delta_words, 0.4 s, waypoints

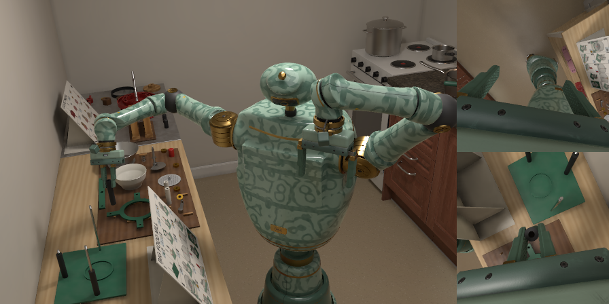R -483 902 1504, 0 91 -41, -100 1 3, 19. L 195 623 1022, -4 100 -6, -86 0 51, 110. Base. Camera 1168, -3 47 88, 100 6 0

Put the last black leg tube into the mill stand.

R left 61 up 41 near 30 cw 18 close 19 L right 0 B500500500
